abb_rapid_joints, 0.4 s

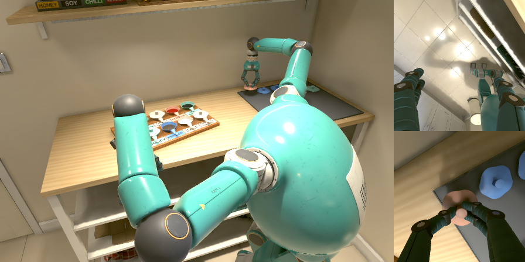R joints 84 117 -73 76 -66 82 -43, 379 -665 933, 1 0 -100, -92 -40 -1, 8, tips 0 -13 145, 12 12 146, -12 14 146. L joints 120 115 -62 127 -58 105 -45, 323 359 1056, 1 0 -100, 0 -100 0, 126, tips 0 75 145, 12 -74 147, -12 -74 147. Torso joints 391. Base. Camera -84 735 1578, 43 -71 -56, -87 -49 -4
T_ROB_R: MoveAbsJ [84.1,116.9,-73.4,75.8,-66.4,82.5,-42.8], vmax, fine, tool0;
T_ROB_R: g_MoveTo 8.4;
T_ROB_R: Set_thumb [0.0,-12.6,144.8];
T_ROB_R: Set_index [11.5,11.7,146.2];
T_ROB_R: Set_middle [-11.5,14.2,146.1];
T_ROB_L: MoveAbsJ [119.9,115.2,-62.3,127.0,-57.5,105.5,-44.6], vmax, fine, tool0;
T_ROB_L: g_MoveTo 126.1;
T_ROB_L: Set_thumb [0.0,75.1,145.4];
T_ROB_L: Set_index [11.5,-74.1,146.5];
T_ROB_L: Set_middle [-11.5,-74.1,146.5];
Set_torso [391.3];
Set_base [0.0,0.0,0.0];

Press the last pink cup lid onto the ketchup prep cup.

T_ROB_R: MoveAbsJ [87.5,110.8,-63.0,82.8,-72.5,90.8,-32.4], vmax, fine, tool0;
T_ROB_R: g_MoveTo 0.0;
T_ROB_R: Set_thumb [0.0,-4.3,141.1];
T_ROB_R: Set_index [11.5,4.2,143.2];
T_ROB_R: Set_middle [-11.5,6.7,143.1];
